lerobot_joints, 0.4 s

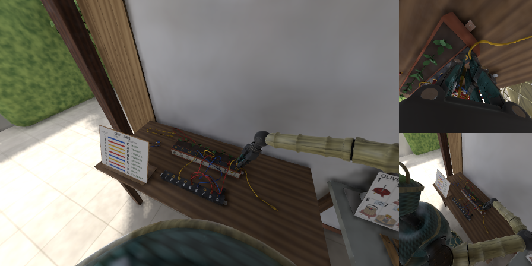R joints 95 30 61 98 -70 -52 -62, 707 -15 137, -15 29 -95, -88 -47 0, 12. Torso joints 804. Base. Head 23 42. Camera 127 32 860, 69 29 -66, 39 -92 0
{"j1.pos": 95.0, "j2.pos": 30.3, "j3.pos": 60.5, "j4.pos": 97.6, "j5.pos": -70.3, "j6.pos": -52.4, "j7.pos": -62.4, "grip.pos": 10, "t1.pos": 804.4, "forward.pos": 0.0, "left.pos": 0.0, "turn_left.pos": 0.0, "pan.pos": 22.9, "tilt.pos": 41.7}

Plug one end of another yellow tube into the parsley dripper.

{"j1.pos": 96.3, "j2.pos": 30.9, "j3.pos": 58.8, "j4.pos": 99.6, "j5.pos": -71.6, "j6.pos": -48.6, "j7.pos": -53.3, "grip.pos": 0, "t1.pos": 804.3, "forward.pos": -0.1, "left.pos": 0.0, "turn_left.pos": 0.0, "pan.pos": 22.9, "tilt.pos": 41.7}
